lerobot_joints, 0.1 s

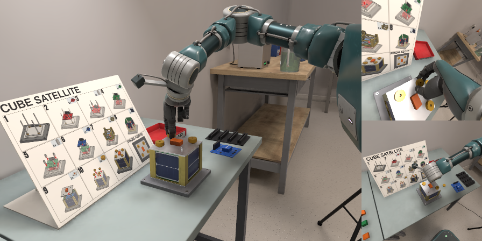R joints 105 32 -114 110 75 -100 143, 512 -133 124, 0 0 -100, 39 -92 0, 17, tips 16 31 124, 23 62 126, 6 63 125, -10 40 60, -21 39 54. Torso joints 630. Base. Camera 269 620 420, 26 -91 -31, -96 -27 -1
{"j1.pos": 105.5, "j2.pos": 31.6, "j3.pos": -113.9, "j4.pos": 109.6, "j5.pos": 74.9, "j6.pos": -100.4, "j7.pos": 142.5, "grip.pos": 17, "thumb_x.pos": 16.1, "thumb_y.pos": 31.0, "thumb_z.pos": 124.2, "index_x.pos": 23.3, "index_y.pos": 62.2, "index_z.pos": 125.6, "middle_x.pos": 6.4, "middle_y.pos": 63.1, "middle_z.pos": 125.3, "ring_x.pos": -9.6, "ring_y.pos": 40.1, "ring_z.pos": 59.8, "little_x.pos": -20.9, "little_y.pos": 39.4, "little_z.pos": 54.1, "t1.pos": 629.8, "forward.pos": 0.0, "left.pos": 0.0, "turn_left.pos": 0.0}

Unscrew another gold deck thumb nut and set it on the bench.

{"j1.pos": 108.3, "j2.pos": 37.8, "j3.pos": -116.5, "j4.pos": 117.9, "j5.pos": 64.4, "j6.pos": -90.0, "j7.pos": 124.7, "grip.pos": 2, "thumb_x.pos": 16.0, "thumb_y.pos": 43.1, "thumb_z.pos": 120.2, "index_x.pos": 22.1, "index_y.pos": 54.5, "index_z.pos": 123.4, "middle_x.pos": 6.2, "middle_y.pos": 55.7, "middle_z.pos": 122.5, "ring_x.pos": -9.7, "ring_y.pos": 40.2, "ring_z.pos": 58.6, "little_x.pos": -20.6, "little_y.pos": 39.7, "little_z.pos": 52.9, "t1.pos": 629.7, "forward.pos": 0.1, "left.pos": -0.1, "turn_left.pos": 0.0}
